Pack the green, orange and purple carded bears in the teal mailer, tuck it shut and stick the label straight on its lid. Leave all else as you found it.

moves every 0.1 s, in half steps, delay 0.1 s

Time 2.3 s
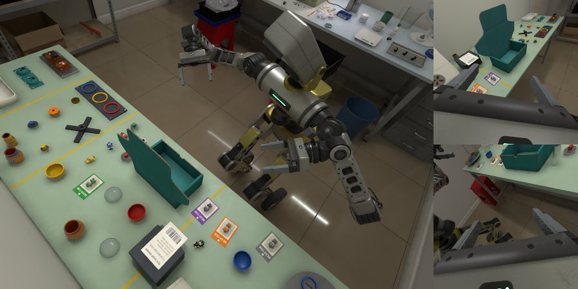C554 R501672455523556421404524490110e524691537 L556653352408538502515532593110e653682325

hold
R500496500 L500496500
R500482500e500482500 L500482500e500482500
R500466500e500466500 L500466500e500466500
R500454500e498456499 L500454500e498454499
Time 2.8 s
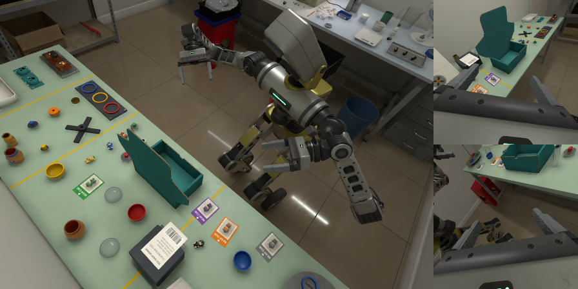C554 R501669455523556421404524490110e524689537 L556650351408538502515532593110e653680325

R500448500e496450500 L500448500e498446496
R500452500e497452501 L500450500e499450497
R500458500e500458500 L500458500e500458500
R500462500e502460501 L500462500e502462501
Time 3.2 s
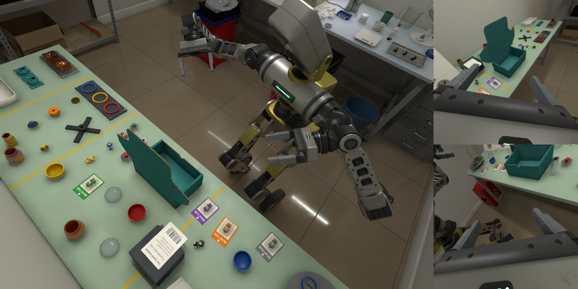C554 R501658455523556421404524490110e523679537 L556639352408538502515532594110e652669325

R500460500e500460500 L500462500e500462500
R500462500e500462500 L500464500e500464500
R500474500e505470499 L500472500e502474504
R500488500e507486497 Le501488505
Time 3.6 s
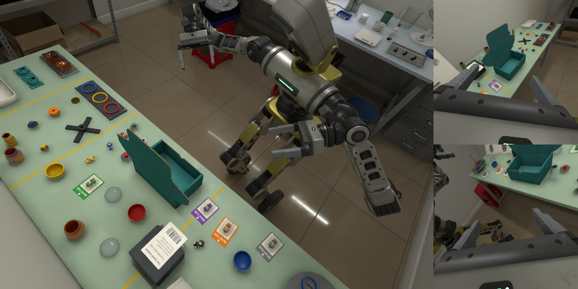C554 R501650455523556421404524490110e523670537 L556631351408538502515532593110e653661325

hold
hold
hold
hold
hold
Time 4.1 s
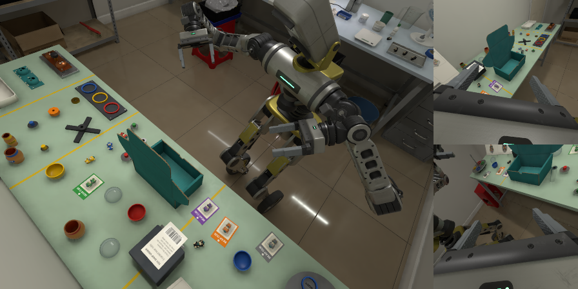C554 R501649455523556421404524490110e524668537 L556631352408538502515532593110e653660325

B500500493
R500500500 B500500482
B500500469
L497500501 B500500457
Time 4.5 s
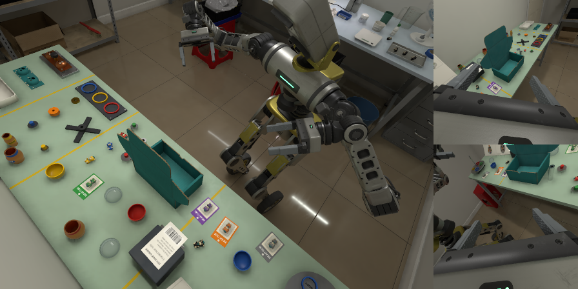C554 R501649459520556420403524493110e526668539 L553631353408538505518532593110e650660324

R501500503 B500500446
L499498502 B500500438
B500500432
B500500428
